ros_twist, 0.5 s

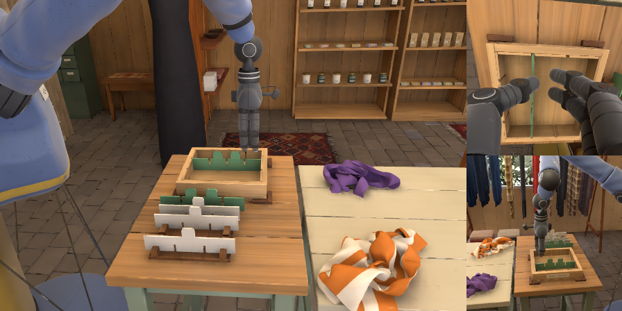R 650 -363 118, -3 -7 -100, -56 -83 7, 13, tips 0 -19 176, 15 17 178, -15 17 178. Camera 160 -1190 549, 42 80 -44, 88 -48 -3

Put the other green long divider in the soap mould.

twist: {linear: {x: -0.143, y: -0.141, z: 0.008}, angular: {x: -0.01, y: 0.00, z: 0.02}}
gripper: {position: 0.013}
thumb: {thumb_x: 0.000, thumb_y: 0.000, thumb_z: 0.000}
index: {index_x: 0.000, index_y: 0.000, index_z: 0.000}
middle: {middle_x: 0.000, middle_y: 0.000, middle_z: 0.000}
